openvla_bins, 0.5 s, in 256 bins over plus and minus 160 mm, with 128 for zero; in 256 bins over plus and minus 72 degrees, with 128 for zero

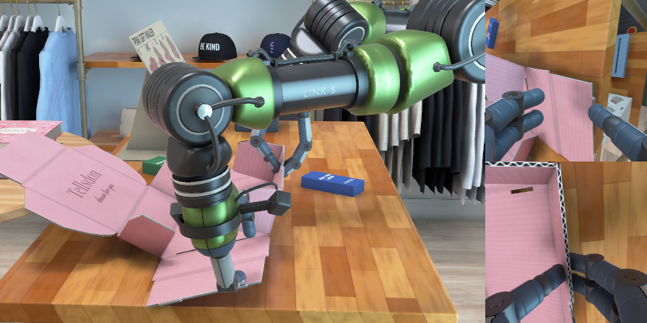R 61 5 1169, -4 96 27, 100 6 -5, 0, tips 0 -7 144, 12 7 146, -12 6 147. L -5 109 880, 23 47 85, -3 88 -47, 42, tips 0 30 145, 12 -29 147, -12 -29 147. Base. Camera 422, 0 -96 -27

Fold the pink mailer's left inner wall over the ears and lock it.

128 128 128 128 128 128 0 128 128 128 128 128 128 128 128 128 130 143 134 128 130 128 85 128 128 128 128 128 128 128 128 128 128 128 128
